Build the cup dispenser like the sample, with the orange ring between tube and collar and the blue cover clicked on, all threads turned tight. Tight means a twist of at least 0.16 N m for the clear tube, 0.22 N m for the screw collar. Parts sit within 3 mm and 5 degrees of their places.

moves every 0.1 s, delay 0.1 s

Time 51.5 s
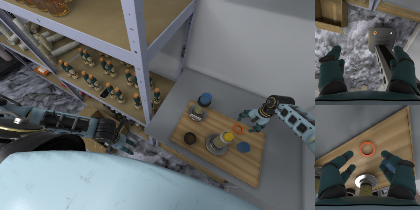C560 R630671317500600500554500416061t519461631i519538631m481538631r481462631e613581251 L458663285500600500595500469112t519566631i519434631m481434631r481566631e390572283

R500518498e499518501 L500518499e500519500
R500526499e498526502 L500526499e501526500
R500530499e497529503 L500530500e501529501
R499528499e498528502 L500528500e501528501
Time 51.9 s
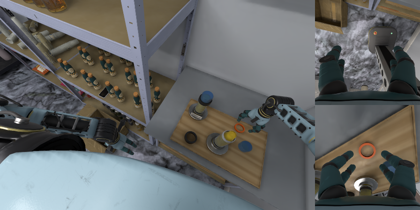C560 R630671317500600500554500416061t519461631i519538631m481538631r481462631e612581251 L458664285500600500595500469112t519566631i519434631m481434631r481566631e390573283

R499521499e502525499 L499522499e499524500
hold
R500504499
L500501499
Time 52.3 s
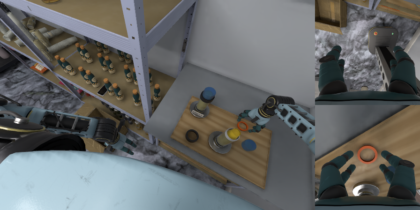C560 R630670317500600500554500416061t519461631i519538631m481538631r481462631e613581250 L458663285500600500595500469112t519566631i519434631m481434631r481566631e390572283

hold
hold
hold
R499506499
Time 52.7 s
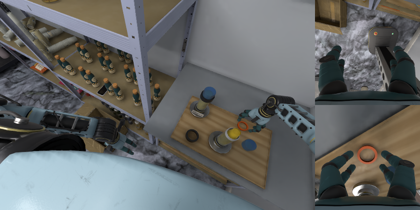C560 R630670317500600500554500416061t519461631i519538631m481538631r481462631e613581251 L458663285500600500595500469112t519566631i519434631m481434631r481566631e390572283

R498512498
R498516498
R498516498
R499512499
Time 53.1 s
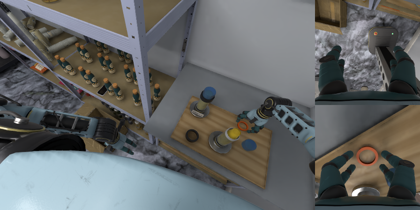C560 R630675317500600500554500416061t519461631i519538631m481538631r481462631e611583252 L458663285500600500595500469112t519566631i519434631m481434631r481566631e390572283

hold
hold
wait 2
Rt500506500i500494500m500494500r500506500
Rt500512500i500488500m500488500r500512500
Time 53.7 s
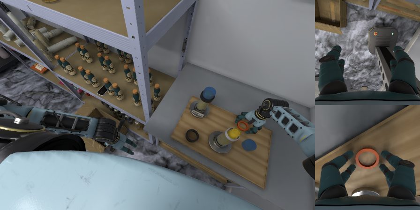C560 R630676317500600500554500416059t519462631i519538631m481537631r481462631e609584253 L458663285500600500595500469112t519566631i519434631m481434631r481566631e390572283

Rt500512500i500488500m500488500r500512500
Rt500512500i500488500m500488500r500512500
Rt500502499i500497499m500497499r500503499
Rt500505499i500492498m500491498r500508498
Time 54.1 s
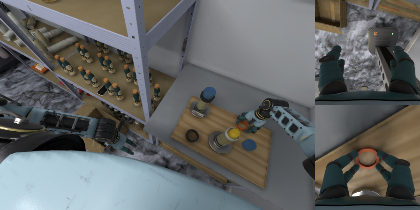C560 R630676317500600500554500416036t519475631i519526631m481526631r481474631e610584253 L458663285500600500595500469112t519566631i519434631m481434631r481566631e390572283

Rt500507498i500489497m500488497r500511497
R499501499t500508498i500488497m500488497r500512497
Rt500508498i500488497m500488497r500512497
Rt500509498i500487497m500486496r500513497
Rt499510498i500486496m500485496r500515496
Rt499511497i500484495m500484495r500516495
Ri500483495m500482495r500517495
Rt499512496i500482494m500481494r500518494
Rt499513496i500481494m500480493r500519494
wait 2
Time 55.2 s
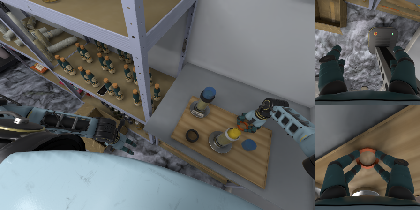C560 R630676317500600500554500416031t519477631i519524631m481524631r481476630e610584253 L458663285500600500595500469112t519566631i519434631m481434631r481566631e390572283

R499489498
R497476497
R491457494
R483444488
R474435483
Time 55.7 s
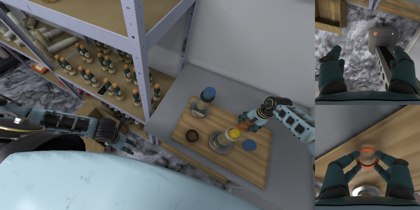C560 R628668316500600500554500416031t519477631i519524631m481524631r481476630e616579246 L458663285500600500595500469112t519566631i519434631m481434631r481566631e390572283

R466432478
R461432475
R457434474
R455436473
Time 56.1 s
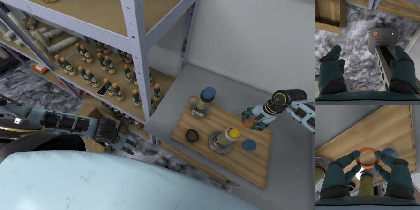C560 R618647310501600501554500416031t519477631i519524631m481524631r481476630e625569235 L458663285500600500595500469112t519566631i519434631m481434631r481566631e390572284

R453438471
R452440470
R451444469
R454453471
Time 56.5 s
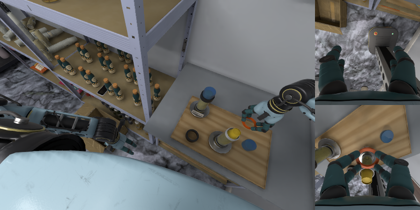C560 R603627301501600501554501416031t519477631i519524631m481524631r481476630e628563228 L458663285500600500595500469112t519566631i519434631m481434631r481566631e390572284

R459465475
R471485482
R481504489
R491521494
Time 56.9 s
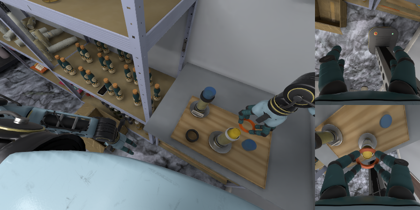C560 R591617294501600501554500416031t519477631i519524631m481524631r481476630e628561227 L458663285500600500595500469112t519566631i519434631m481434631r481566631e391572284

R496531497
R499535498
R499536498
R499534498
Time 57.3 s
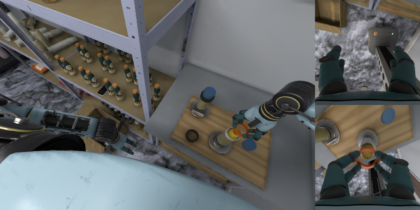C560 R589628293500600500554500416031t519477631i519524631m481524631r481476630e627565228 L458663285500600500595500469112t519566631i519434631m481434631r481566631e390572284

R499531499
R499521499
R500511499
hold
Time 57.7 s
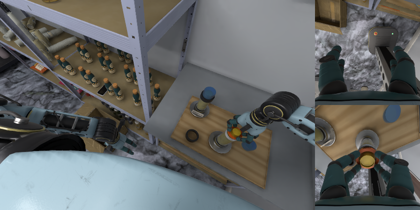C560 R589636293500600500554500416031t519477631i519524631m481524631r481476630e627567228 L458663285500600500595500469112t519566631i519434631m481434631r481566631e390572284

hold
hold
R499500499
R499501500
R499502500
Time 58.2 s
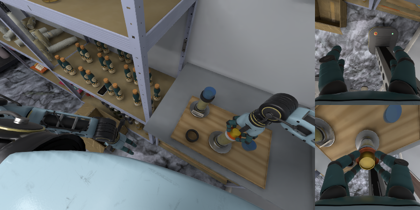C560 R589637293500600500554500416031t519477631i519524631m481524631r481476630e627568228 L458663285500600500595500469112t519566631i519434631m481434631r481566631e390572284

R499503500
R500502499
hold
hold
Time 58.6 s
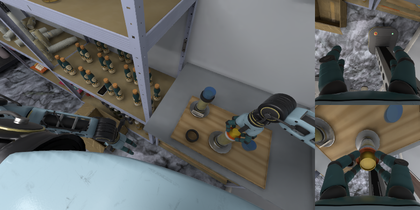C560 R589638293500600500554500416031t519477631i519524631m481524631r481476630e627568228 L458663285500600500595500469112t519566631i519434631m481434631r481566631e390572284

hold
R500500499500501500500t499512496
Rt499505498i500490497m500489497r500510497
R499500499500502500500t499491501i500507501m500506501r500493501
R499498499500501500500t499481501i500519501m500518501r500481501
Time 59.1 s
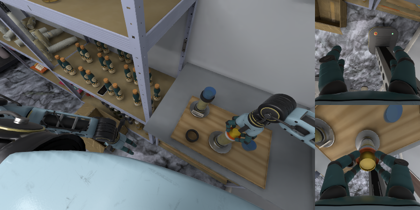C560 R589638294500600500554500416032t519476630i519524630m481524631r481476630e627568228 L458663285500600500595500469112t519566631i519434631m481434631r481566631e390572284

R498487499500493500500t500478500i500522500m500522500r500478500
R494476500500482500500t500486500i500520500m500519500r500483500
R480469504500466501500i500509499m500509499e500491513
R463471507500451500500i500503500m500502500r500498500
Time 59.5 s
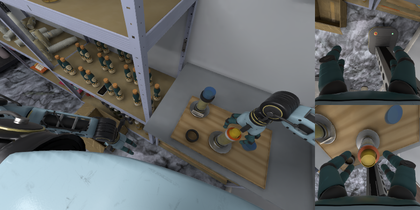C560 R586631294500600500571500430073t519456631i519545631m481545631r481456631e627566229 L458663285500600500595500469112t519566631i519434631m481434631r481566631e390572284

R450484510500440500500i500499500
R445499511500433500500i500499500
R446514511500431500500
R449524510500429501500
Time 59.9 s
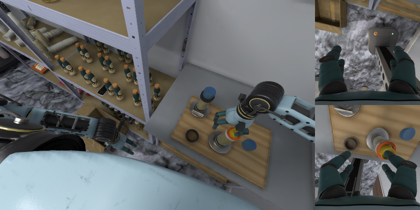C560 R571630298500600499599500486073t519456631i519544631m481544631r481456631e623569242 L458663285500600500595500469112t519566631i519434631m481434631r481566631e391572283

R454534508500429501500
R458541507500429501500
R465550505501429501500
R471557504501432501500
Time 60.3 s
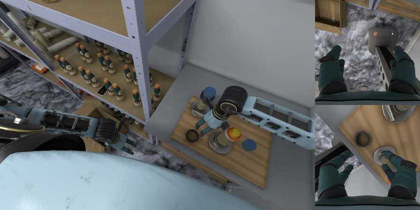C560 R557642300500600499579501561073t519456631i519544631m481544631r481456631e615575253 L458663285500600500595500469112t519566631i519434631m481434631r481566631e390572283

R481559502501444501500
R489556501501458501500
R496548500501475501500
R499539499
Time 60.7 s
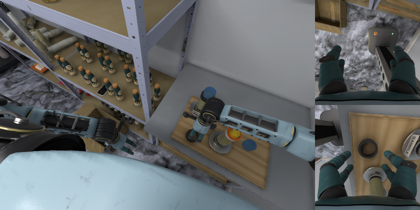C560 R552660301500600499537501593073t519456631i519544631m481544631r481456631e609581257 L458663285500600500595500469112t519566631i519434631m481434631r481566631e391572283

R501525498
R500513498
hold
hold
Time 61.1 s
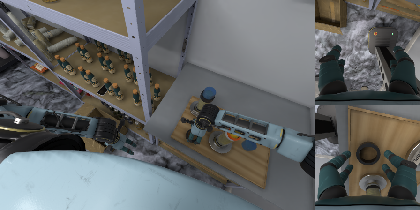C560 R552667301500600499534501594073t519456631i519544631m481544631r481456631e607583257 L458663285500600500595500469112t519566631i519434631m481434631r481566631e390572283

hold
hold
R501510500
R502519500501500499500
R502527500
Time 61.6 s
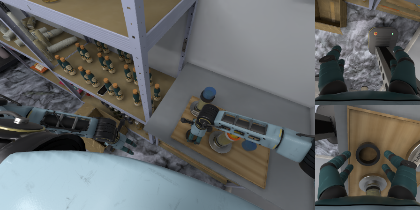C560 R552670302500600500534500594073t519456631i519544631m481544631r481456631e606584257 L458663285500600500595500469112t519566631i519434631m481434631r481566631e391572283

R501527499
R500520499
hold
hold
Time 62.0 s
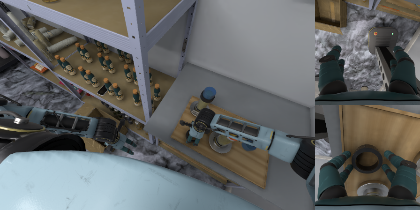C560 R552676302501600500534500594073t519456631i519544631m481544631r481456631e604587257 L458663285500600500595500469112t519566631i519434631m481434631r481566631e391572283

hold
hold
Rt500506500i500494500m500495500r500506500
Rt500512500i500488500m500489500r500512500
Ri500488500r500512500
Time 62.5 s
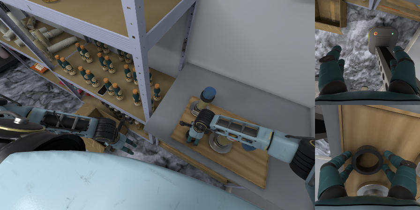C560 R552677302501600500534500594063t519461631i519540631m481541632r481460631e604587257 L458663285500600500595500469112t519566631i519434631m481434631r481566631e391572283

Rt500502500i500497500m500497500r500503500
Rt500508499i500486498m500487498r500513498
Rt500516496i500474494m500474494r500525494
R500498499t500522494i500466490m500466490r500534490
R500488499500498500500t500521495
R501474499501495500500
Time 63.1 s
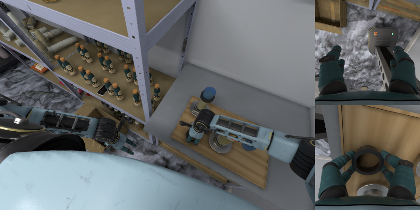C560 R552675302501600500533500594053t519466630i519535631m481536631r481466631e604587257 L458663285500600500595500469112t519566631i519434631m481434631r481566631e391572283

R503454498502490500500
R507438497503484499500
R513427495504478498500
R520422493504474497500
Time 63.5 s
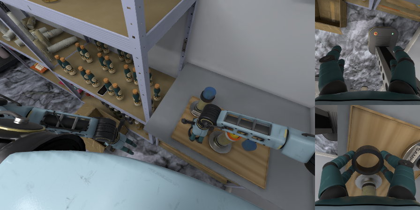C560 R554659301501600504519496598053t519466630i519535631m481536631r481466631e611578256 L458663285500600500595500469112t519566631i519434631m481434631r481566631e391572283

R528423490504471496500
R535425488504469495500
R544431486504469495500
R552437484504469494500
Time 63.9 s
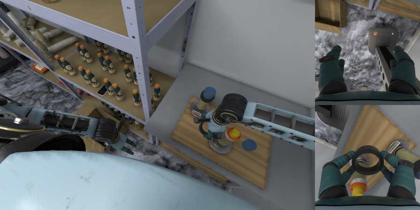C560 R566632298503599511482490598053t519466630i519535631m481536631r481466631e622564247 L458663285500600500595500469112t519566631i519434631m481434631r481566631e390572283

R560448482503472494500
R562461481503475495500
R554481484502481496500
R541501487501487497500
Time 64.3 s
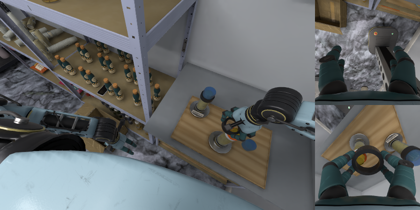C560 R583620294505599515458488590053t519466630i519535631m481536631r481466631e629556227 L458663285500600500595500469112t519566631i519434631m481434631r481566631e390572284

R525519492500493497500
R512530496
R504534498
R500531499
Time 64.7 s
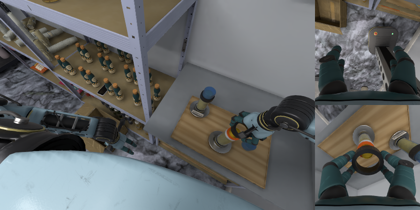C560 R589628292506599516452489587053t519466630i519535631m481536631r481466631e629557223 L458663286500600500595500469112t519566631i519434631m481434631r481566631e390572284

R499522498
hold
hold
hold
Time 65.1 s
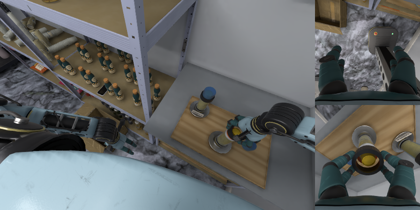C560 R589634292506599516452489587053t519466630i519535631m481536631r481466631e629559224 L458663285500600500595500469112t519566631i519434631m481434631r481566631e390572284

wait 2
R500502499
R500504499501500500500
R499506499
R499505499
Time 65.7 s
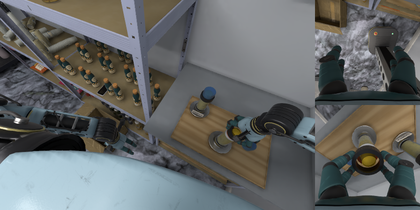C560 R589635292506599516452489587053t519466630i519535631m481536631r481466631e629559224 L458663285500600500595500469112t519566631i519434631m481434631r481566631e390572284

R500504500
R500502501
R501500502
R501500503
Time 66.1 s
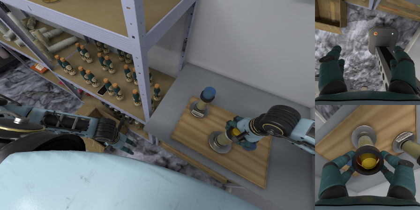C560 R589636292506598516452488587053t519466630i519535631m481536631r481466631e629559224 L458663285500600500595500469112t519566631i519434631m481434631r481566631e390572284

R501500503
R501500502499500501500
R501501501496500502500e499498508
R501502500493500503500
